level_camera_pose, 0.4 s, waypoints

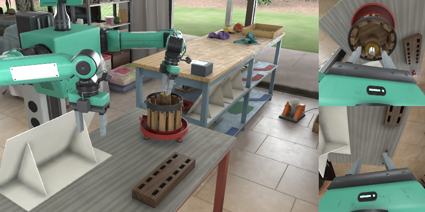R -199 465 852, 0 100 0, 96 0 -29, 64. L 39 527 1364, -17 98 -6, 33 0 -94, 64. Base. Camera 768, 1 41 91, 100 -2 0
R450616463500600500596500471064 L510632591483598494533500406064 B500500500

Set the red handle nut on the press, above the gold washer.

R451621456500600500583500444064 L517620605484598494534500406064 B500499500
